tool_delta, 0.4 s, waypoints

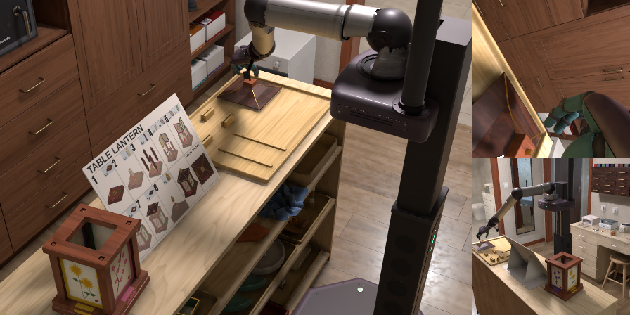R 38 1186 2091, 27 83 48, -87 0 49, 53, tips 15 13 124, 24 81 126, 6 81 126, -10 40 66, -21 39 60. Base. Camera 2148, 0 60 80, 100 0 0

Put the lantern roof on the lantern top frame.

R511501550500500500499t500500500i500500500m500501500r500500500l500499500 B500500500
